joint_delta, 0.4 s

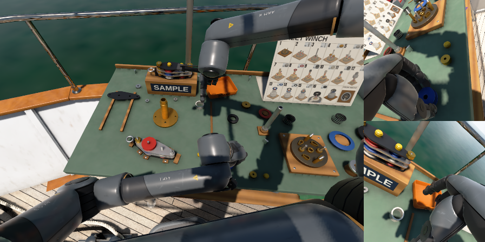R joints 104 66 -110 103 -113 61 -87, 581 -187 164, 0 0 -100, 91 -42 0, 71, tips 17 -13 122, 29 105 124, 6 44 75, -13 40 67. L joints 34 8 -78 109 19 -71 26, 311 -220 39, 0 3 -100, -34 94 3, 30, tips 17 -22 124, 25 -68 125, 6 -69 125, -13 -40 63. Torso joints 713. Base. Head -10 54. Camera 122 -13 608, 58 -10 -81, -17 -99 0

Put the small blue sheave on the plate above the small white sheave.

Rt500500500i500500500m500500501r500500500 L465586565636467405562485t501483496i499508498m500509497r500500496 B500500500
